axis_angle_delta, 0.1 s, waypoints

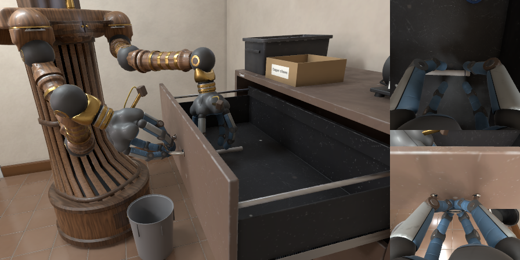R 834 -366 813, 58 57 -57, 21 -79 -58, 2, tips 0 -12 178, 8 -1 178, 2 9 178, -7 -1 178. L 885 -172 754, 19 -10 -98, -1 -100 10, 62, tips 0 41 179, 41 0 179, 0 -41 179, -41 0 179. Camera 1248 -900 1130, -48 80 -37, 86 50 -4

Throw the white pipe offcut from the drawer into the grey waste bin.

right position: -0.1 -0.1 0.1; rotation: -0.28 0.94 -0.20 0.7; gripper: 0.0; thumb: 0.0 2.4 -1.7; index: -3.5 0.2 -2.9; middle: -0.2 -3.6 -2.8; ring: 3.7 0.1 -3.0
left position: -0.1 0.0 -2.3; rotation: -0.86 -0.50 0.10 0.6; gripper: 6.2; thumb: 0.0 0.0 0.0; index: 0.0 0.0 0.0; middle: 0.0 0.0 0.0; ring: 0.0 0.0 0.0
